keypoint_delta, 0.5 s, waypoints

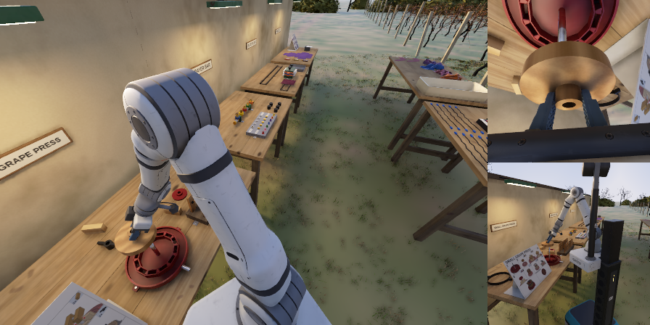R -382 603 316, -53 82 -19, 35 1 -94, 35. Base. Camera 844, 0 67 75, 100 0 0

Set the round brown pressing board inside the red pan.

R513631515513500463490499528 B500500500
